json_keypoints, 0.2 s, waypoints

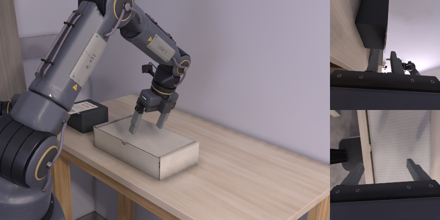R 523 -47 120, -11 34 -93, 99 0 -12, 97. L 441 357 74, 78 -63 -1, 0 -1 100, 24. Base. Camera -261 -896 598, 67 66 -35, 71 -70 2
{"right": {"points": [536.3, -87.9, 232.1, 464.4, -47.3, 127.1, 580.7, -47.0, 113.0]}, "left": {"points": [348.0, 432.4, 75.1, 441.4, 356.9, 96.3, 441.3, 357.2, 52.3]}, "base": [0.0, 0.0, 0.000]}

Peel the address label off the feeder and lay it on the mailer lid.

{"left": {"points": [357.9, 424.2, 75.1, 451.3, 348.6, 96.3, 451.2, 349.0, 52.3]}, "base": [-0.1, 0.0, 0.000]}
